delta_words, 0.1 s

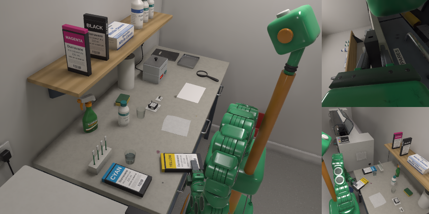R 236 1005 896, -7 8 99, 1 100 -8, 31. Camera 1016, 5 59 80, 100 -8 0

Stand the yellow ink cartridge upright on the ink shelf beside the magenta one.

R up 2 tipnear 1 close 31
